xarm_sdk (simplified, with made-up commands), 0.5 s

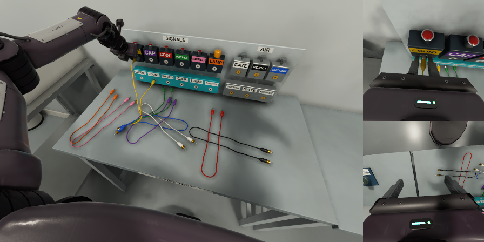R 343 -383 381, 0 0 -100, 0 100 0, 110. L 764 420 182, 64 0 -77, 0 -100 1, 23. Base. Head 14 52. Camera 128 19 583, 60 15 -79, 24 -97 0
right.set_servo_cartesian([343.3, -382.9, 381.4, 179.9, -0.1, -180.0])
right.set_gripper_position(850)
left.set_servo_cartesian([763.6, 420.5, 181.7, 179.4, -39.7, 0.6])
left.set_gripper_position(174)
base.move(0.0, 0.0, 0.0)
head.move(14.0, 51.9)

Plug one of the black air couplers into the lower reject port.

right.set_servo_cartesian([343.6, -383.0, 381.4, 179.9, -0.2, -180.0])
left.set_servo_cartesian([737.7, 420.5, 213.0, 179.4, -39.7, 0.6])
base.move(0.2, 0.0, 0.0)
head.move(13.9, 51.9)
